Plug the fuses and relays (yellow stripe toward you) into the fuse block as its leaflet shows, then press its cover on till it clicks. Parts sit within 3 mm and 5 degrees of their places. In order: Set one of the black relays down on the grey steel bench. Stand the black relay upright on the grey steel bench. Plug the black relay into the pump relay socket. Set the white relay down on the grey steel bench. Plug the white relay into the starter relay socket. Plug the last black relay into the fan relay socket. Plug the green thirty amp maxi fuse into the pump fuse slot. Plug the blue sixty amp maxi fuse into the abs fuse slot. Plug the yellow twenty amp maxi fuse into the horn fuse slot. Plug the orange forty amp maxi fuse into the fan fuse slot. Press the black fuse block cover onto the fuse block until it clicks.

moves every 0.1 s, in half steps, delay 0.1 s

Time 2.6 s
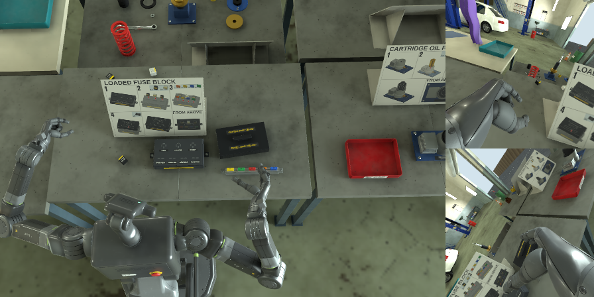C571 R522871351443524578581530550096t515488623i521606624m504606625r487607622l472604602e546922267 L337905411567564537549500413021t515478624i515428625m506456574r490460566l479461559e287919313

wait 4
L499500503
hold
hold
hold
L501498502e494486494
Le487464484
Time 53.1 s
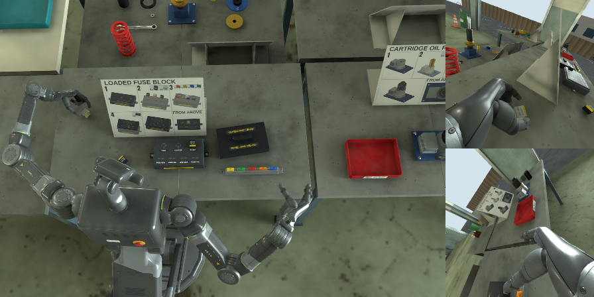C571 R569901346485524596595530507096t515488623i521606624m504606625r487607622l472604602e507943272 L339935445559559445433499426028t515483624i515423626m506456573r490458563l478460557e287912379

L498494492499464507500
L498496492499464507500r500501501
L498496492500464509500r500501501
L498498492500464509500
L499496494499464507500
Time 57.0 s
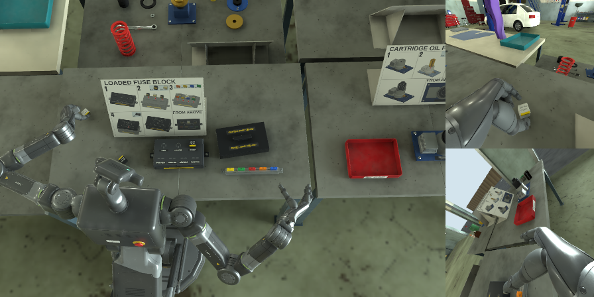C571 R569901346485524596595530507096t515488623i521606624m504606625r487607622l472604602e507943272 L339934441538582543574500433028t515483624i515423626m506457574r490460566l478460559e274903361

L497528504
L498524501
L499514503
hold
hold
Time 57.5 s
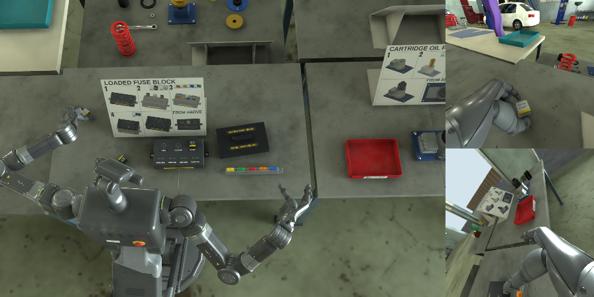C571 R569901346485524596595530507096t515488623i521606624m504606625r487607622l472604602e507943272 L339940443538582542574500433028t515483624i515423626m506457574r490460566l478460559e274905361

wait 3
L500498500
hold
hold
L499500503
hold
Lt500497500i500504500
Lt500495500i500506500
Lt500495500i500506500
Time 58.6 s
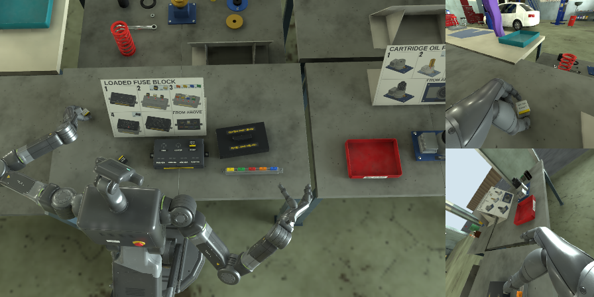C571 R569901346485524596595530507096t515488623i521606624m504606625r487607622l472604602e507943272 L339940443538582542574500433026t515482624i515425626m506457574r490460566l478460559e274905361

Lt500496500i500507500
Lt500496500i500507500
Lt500496500i500507500
Lt500496500i500507500
Lt500496500i500503499
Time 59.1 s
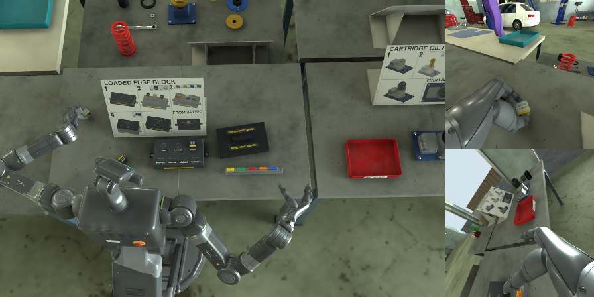C571 R569901346485524596595530507096t515488623i521606624m504606625r487607622l472604602e507943272 L339940443538582542574500433015t515476624i515435626m506457574r490460566l478460559e274905361

Lt501488497i502514495m500500499r500500499
Lt502474491i504526489m500500497r500500497l501500498
Lt504464485i507535483
Lm500500497r500500497l501500497
Lm500500497r500500497
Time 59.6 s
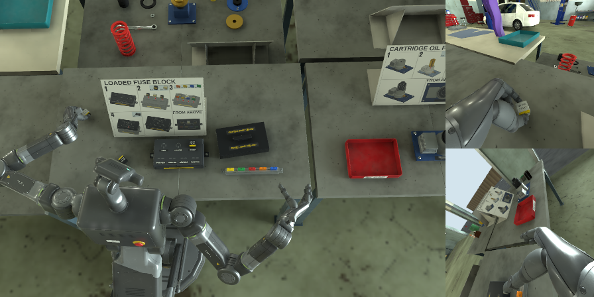C571 R569901346485524596595530507096t515488623i521606624m504606625r487607622l472604602e507943272 L339940443538582542574500433012t515473624i515437625m506456571r490460563l479460557e274905361

Li507535483m500500497r500500497l500500498
Lm500500497r500500497l500500498
L499496503
L500482500500502500500i507535482m500500497r500499497l500499498
L503468494500506500500
L507468480500518500500m500500497r500499497l500499498
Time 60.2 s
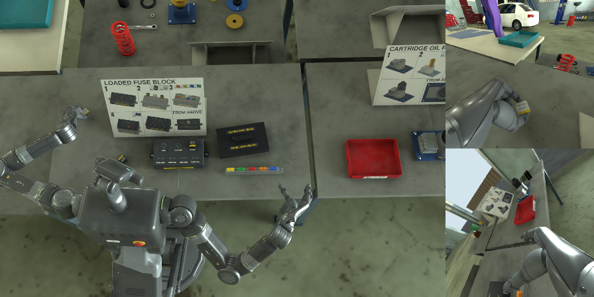C571 R569901346485524596595530507096t515488623i521606624m504606625r487607622l472604602e507943272 L339937443539582542573500432011t515473624i515437625m506456567r490459559l479460553e274904361

L510474467500528500500
L514476458500534500500t503466486m500499497r499499498l500499498
L516474457500536500500
L516474457499538498500
L517474456499538498500
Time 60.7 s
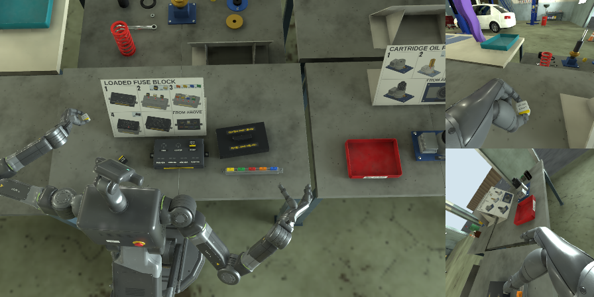C571 R569901346485524596595530507096t515488623i521606624m504606625r487607622l472604602e507943272 L343930432549582529551500414012t515473624i515437625m506455563r490458556l478458551e270900350

L517474456500538500500
L520474457500538500500
L526474461499538498500
L540476465499538498500
L556478470500538500500
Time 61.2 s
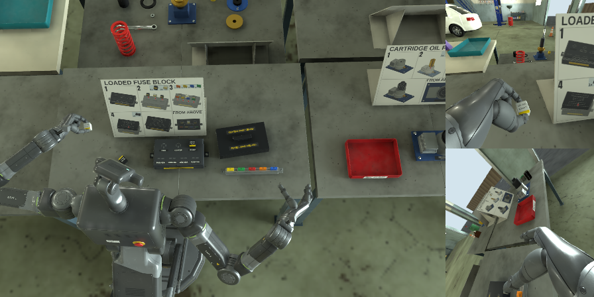C571 R569901346485524596595530507096t515488623i521606624m504606625r487607622l472604602e507943272 L350923419557582510518500402012t515473624i515437625m506455563r490458556l478458551e268896338

L574480476500536500500
L589484484500534500500e514504577
L601486489500532500500e526508599
L606488490497526499500e540506612
L608494489497516499500e554504616
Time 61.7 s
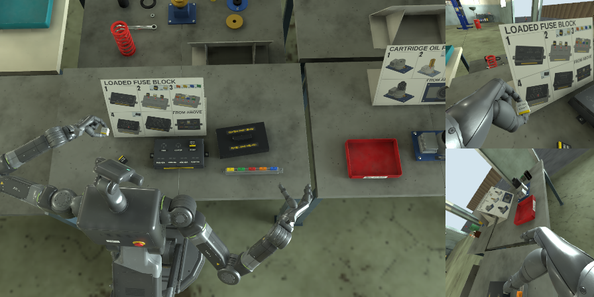C571 R569901346485524596595530507096t515488623i521606624m504606625r487607622l472604602e507943272 L374918412557582492485500401012t515473624i515437625m506455563r490458556l478458551e272898355

L605494489e564500613
L607496488e577498613
L608498485502492499500e596492614
L606502486502486499500
L608502485500484500500
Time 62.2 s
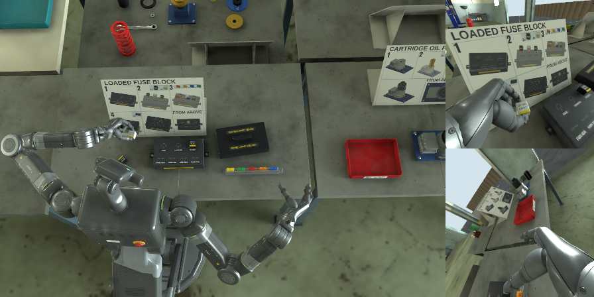C571 R569901346486524596595530507096t515488623i521606624m504606625r487607622l472604602e507943272 L403918408556582491484500401012t515473624i515437625m506455563r490458556l478458551e291897386

L606500486500484500500
L607502483500484500500e644480570
L602502483499484498500e640476549
L590504486500486500500
L573510488500490500500
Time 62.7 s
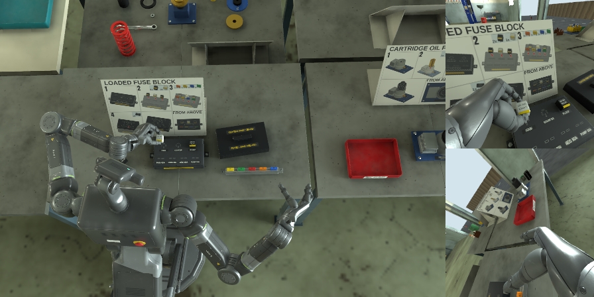C571 R569901346485524596595530507096t515488623i521606624m504606625r487607622l472604602e507943272 L433919404557582499499500400012t515473624i515437625m506455563r490458556l478458551e329893408

L544520492500494500500
L517524498
L503516501
L498504501501500497500
hold
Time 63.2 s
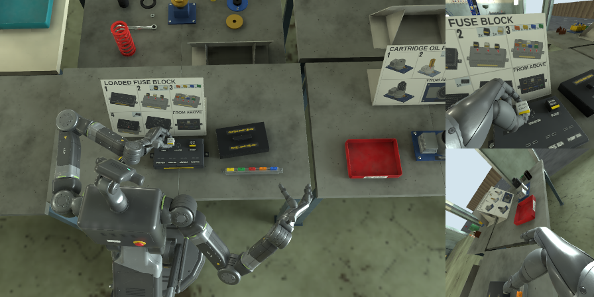C571 R569901346485524596595530507096t515488623i521606624m504606625r487607622l472604602e507943272 L441923402557582502503500400012t515473624i515437625m506455563r490458556l478458551e344894410

hold
hold
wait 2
L496498500
hold
hold
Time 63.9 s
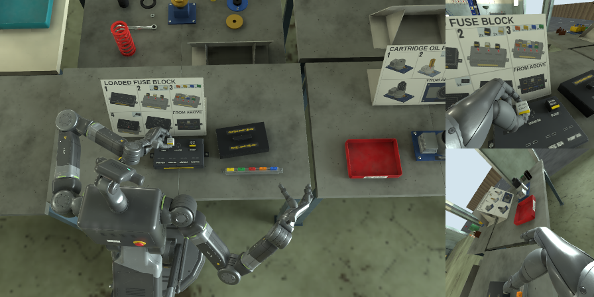C571 R569901346485524596595530507096t515488623i521606624m504606625r487607622l472604602e507943272 L441923402557582502503500400012t515473624i515437625m506455563r490458556l478458551e344894410

hold
L515502503
L530506504497498499500
L531512503e535500502
L524514503
L513514502
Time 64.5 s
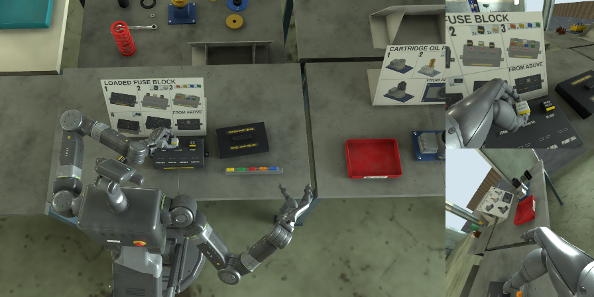C571 R569901346485524596595530507096t515488623i521606624m504606625r487607622l472604602e507943272 L446925402557582501504499400012t515473624i515437625m506455563r490458556l478458551e349895410

L501514502
L496514502
L498512501
L498510501
L498510501
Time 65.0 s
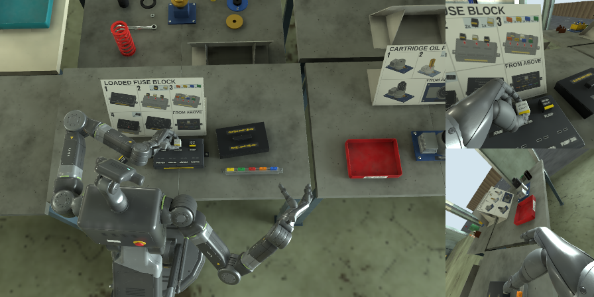C571 R569901346485524596595530507096t515488623i521606624m504606625r487607622l472604602e507943272 L448929402558582501504499400012t515473624i515437625m506455563r490458556l478458551e350897411

hold
L496506502
hold
L498506501
hold
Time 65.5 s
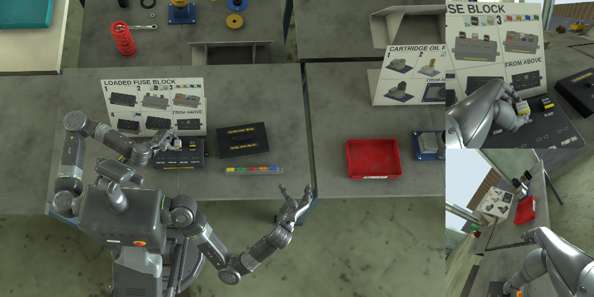C571 R569901346485524596595530507096t515488623i521606624m504606625r487607622l472604602e507943272 L448929402558582502504499400012t515473624i516437625m506455563r490458556l478458551e350898411

L498514501
L498520501
L498526501
L498530501
L498534501
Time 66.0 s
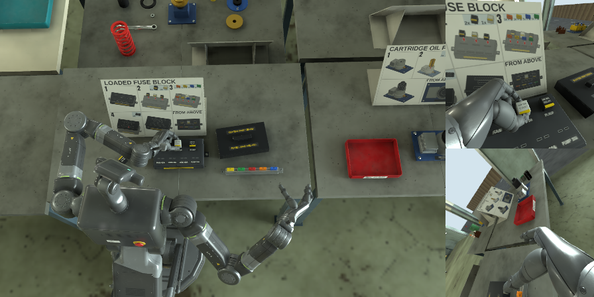C571 R569901346485524596595530507096t515488623i521606624m504606625r487607622l472604602e507943272 L448930402559581502504500400012t517473624i516437625m506455563r490458556l478458551e350899410

L499532503
L499532503
L500526500
L500510500e509494500
L500498500e509486500
